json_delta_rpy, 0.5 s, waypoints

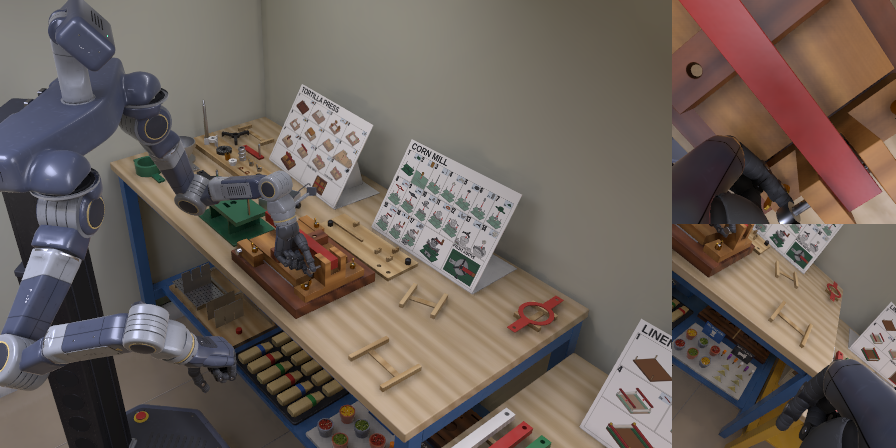R 386 -375 207, 1 0 -100, 71 70 1, 11, tips 15 29 124, 15 66 126, 6 43 74, -10 40 66, -22 39 59. L 501 130 110, 62 -61 -50, 35 -35 87, 3, tips 15 -35 124, 16 -61 125, 7 -45 63, -10 -43 55, -22 -42 50. Base. Camera 707 -1273 1172, -8 83 -54, 99 11 1

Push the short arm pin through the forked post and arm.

{"right": {"position": {"x": 0.1, "y": 0.0, "z": 0.0}, "grip": 0.11, "thumb": {"thumb_x": 0.0, "thumb_y": 0.1, "thumb_z": 0.0}, "index": {"index_x": -0.1, "index_y": -0.3, "index_z": -0.1}, "middle": {"middle_x": -0.1, "middle_y": 0.1, "middle_z": 0.2}, "ring": {"ring_x": -0.1, "ring_y": 0.1, "ring_z": -0.7}, "little": {"little_x": 0.2, "little_y": 0.0, "little_z": 0.1}}, "left": {"position": {"x": 8.9, "y": 9.0, "z": 0.4}, "rotation": {"roll": 0.0, "pitch": -0.1, "yaw": 0.0}, "grip": 0.00, "thumb": {"thumb_x": 2.0, "thumb_y": -18.0, "thumb_z": -6.0}, "index": {"index_x": 3.0, "index_y": 19.0, "index_z": -7.0}, "middle": {"middle_x": 0.0, "middle_y": 0.0, "middle_z": -0.1}, "ring": {"ring_x": -0.1, "ring_y": -0.2, "ring_z": -0.1}, "little": {"little_x": 0.4, "little_y": 0.0, "little_z": -0.1}}, "base": {"forward": -0.1, "left": 0.2, "turn_left": 0.0}}
